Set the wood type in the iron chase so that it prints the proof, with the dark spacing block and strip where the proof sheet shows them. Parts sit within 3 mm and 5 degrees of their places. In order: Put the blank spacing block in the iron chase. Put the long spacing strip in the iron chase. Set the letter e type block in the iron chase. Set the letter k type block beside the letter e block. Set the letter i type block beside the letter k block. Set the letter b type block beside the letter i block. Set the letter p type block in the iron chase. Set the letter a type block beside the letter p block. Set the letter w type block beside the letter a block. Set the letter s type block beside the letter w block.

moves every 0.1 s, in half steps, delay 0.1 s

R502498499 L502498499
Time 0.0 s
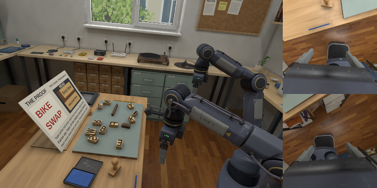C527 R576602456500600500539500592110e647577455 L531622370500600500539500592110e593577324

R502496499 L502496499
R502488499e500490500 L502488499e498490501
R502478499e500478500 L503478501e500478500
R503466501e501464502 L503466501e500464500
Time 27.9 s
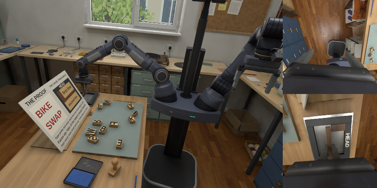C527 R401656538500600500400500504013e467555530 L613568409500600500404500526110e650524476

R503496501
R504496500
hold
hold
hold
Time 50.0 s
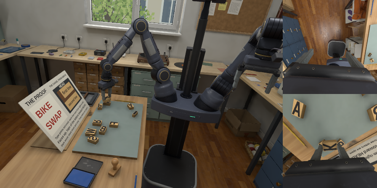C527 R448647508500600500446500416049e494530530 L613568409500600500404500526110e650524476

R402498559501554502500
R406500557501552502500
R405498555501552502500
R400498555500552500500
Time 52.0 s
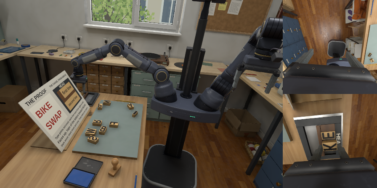C527 R392656539500600501400500504049e462564530 L613568409500600500404500526110e650524476

R508506498
R508504498
R504504500
R503506501
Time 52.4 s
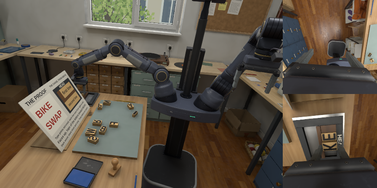C527 R392659539500600501400500504049e462564529 L613568409500600500404500526110e650524476

R503508501
R503508501
R501508502
R499506503
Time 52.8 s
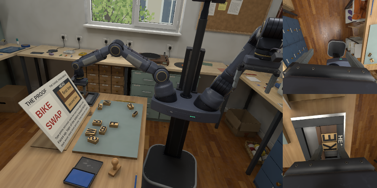C527 R393661538500600501400500504049e461565529 L613568409500600500404500526110e650524476

R501504502
hold
hold
hold
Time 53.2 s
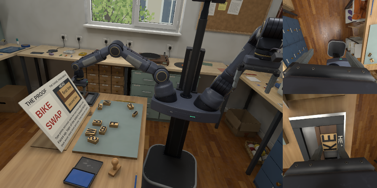C527 R392662538500600501400500504049e461566529 L613568409500600500404500526110e650524476

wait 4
R503496501
hold
hold
hold
R503498501498500501505
hold
R504498502500500500500
hold
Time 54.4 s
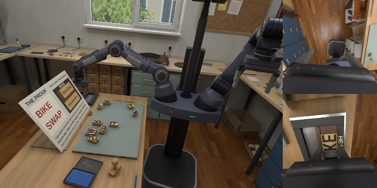C527 R392662538500600500400500504049e461566529 L613568409500600500404500526110e650524476

R501498502
hold
hold
hold
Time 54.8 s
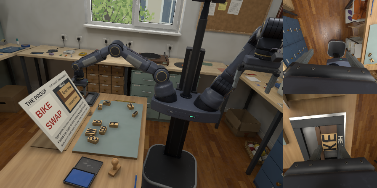C527 R392662538500600500400500504054e461566529 L613568409500600500404500526110e650524476

R503478501
R507458500
R527440491500492500500
R555442479500484500510
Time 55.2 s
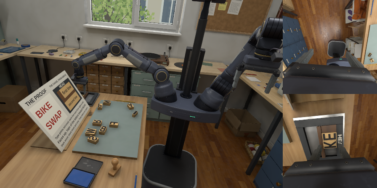C527 R393658538500600500400500504054e462563529 L613568409500600500404500526110e650524476

R582458465500476500500
R599484459500470500500
R606498455499468498500
R609498453499466498500
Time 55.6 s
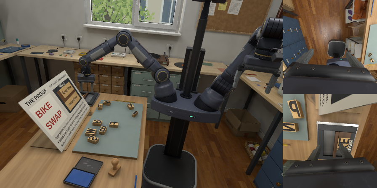C527 R410650530499600500401500485064e473548528 L613568409500600500404500526110e650524476

R611498452500466500500
R609498453500468500500
R610498455499468498500
R609498456499468498500
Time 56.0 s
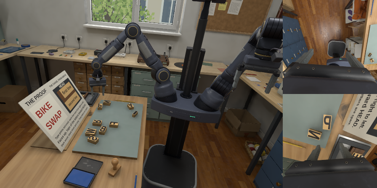C527 R433650520499600500408499462064e485536528 L613568409500600500404500526110e650524476

R608498454500468500500
R608498454500466500500
R608498454501466497500
R609500456501468497500
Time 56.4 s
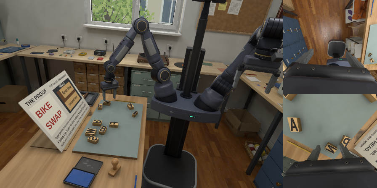C527 R455650510499600500420499440064e496529530 L613568409500600500404500526110e650524476

R609500456499468498500
R608498454500468500500
R606498455500468500500
R606500455499468498500
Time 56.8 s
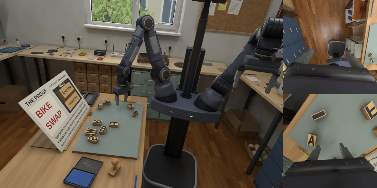C527 R477650499499600501436500423064e503525532 L613568409500600500404500526110e650524476

R603502457499468498500
R593506460499472498500
R566518474499480498500
R538526486499490498500
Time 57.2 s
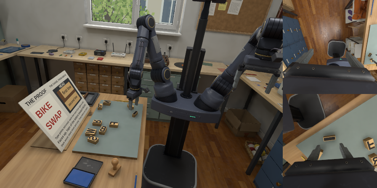C527 R497651490500600500454500411064e504525531 L613568409500600500404500526110e650524476

R517520494
R504508500500498500500
hold
hold
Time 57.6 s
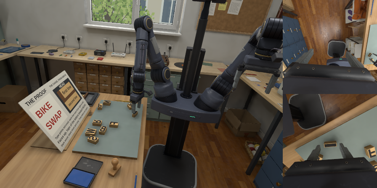C527 R500655489500600500457500410064e501526525 L613568409500600500404500526110e650524476

hold
hold
hold
R498500501
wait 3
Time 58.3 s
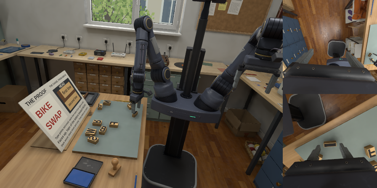C527 R499655489500600500457500410064e501527525 L613568409500600500404500526110e650524476

R493510504
R488522507
R490526506
R495522503
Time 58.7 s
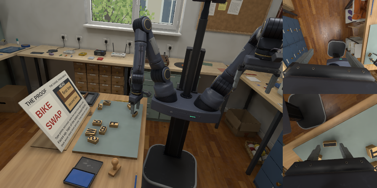C527 R498658490500600500457500410064e499528523 L613568409500600500404500526110e650524476

R499514503
R501506502
R501502502
hold
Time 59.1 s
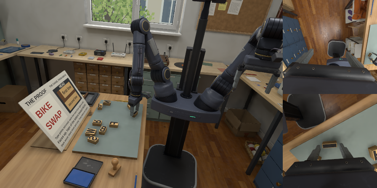C527 R497660490500600500457500410064e496529519 L613568409500600500404500526110e650524476

hold
R501498502500500500482
hold
hold
hold
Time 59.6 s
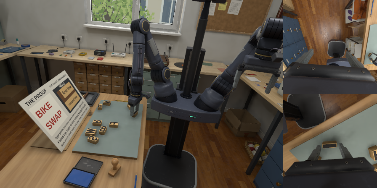C527 R497661490500600500457500410055e496529519 L613568409500600500404500526110e650524476

hold
hold
R501482502
R499462503
R486440511500504500500
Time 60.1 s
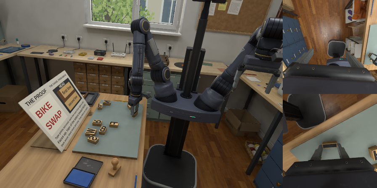C527 R497660490500600500457500410049e497529520 L613568408500600500404500526110e650524476

R467432520500510500500
R438452533500520500500
R417482545500528500500
R403498552500530500500
